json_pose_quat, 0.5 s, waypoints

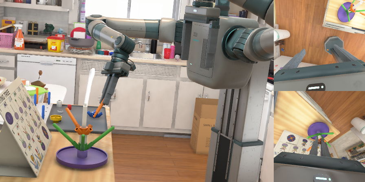R 534 -42 1098, 40 32 -86, -25 94 23, 12. L 403 381 1343, 0 0 -100, 0 -100 0, 128. Camera 1136 1488 1519, -43 -88 -22, -90 42 9
{"right": {"position": [0.534, -0.042, 1.098], "rotation": [0.222, -0.096, 0.960, 0.143], "gripper": 0.012}, "left": {"position": [0.403, 0.381, 1.343], "rotation": [0.000, -1.000, -0.001, 0.001], "gripper": 0.128}}

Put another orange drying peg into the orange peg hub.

{"right": {"position": [0.548, -0.017, 1.081], "rotation": [0.225, -0.098, 0.959, 0.144], "gripper": 0.000}, "left": {"position": [0.403, 0.380, 1.343], "rotation": [0.000, -1.000, -0.001, 0.000]}}
